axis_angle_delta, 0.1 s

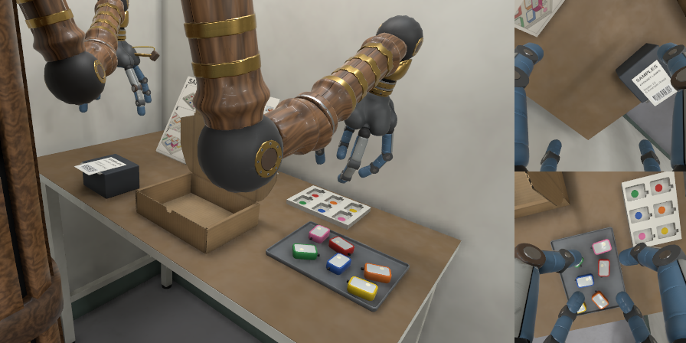R 565 -263 1018, 7 25 -97, 51 -84 -18, 78, tips 0 -49 179, 49 0 179, 0 49 179, -48 0 179. L 477 440 1022, 0 0 -100, 0 -100 0, 195, tips 0 110 179, 110 0 179, 0 -110 179, -110 0 179. Base. Camera -213 -579 1319, 76 53 -38, 60 -79 9

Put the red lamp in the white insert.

right position: -0.1 0.0 0.0; rotation: 0.31 -0.95 0.03 0.1; gripper: 7.8; index: 0.0 0.0 0.1; middle: 0.0 0.0 0.1; ring: -0.1 0.0 0.1
left position: 0.0 0.0 0.0; rotation: 0.55 -0.82 -0.16 0.1
base: 1.4 0.5 -0.8
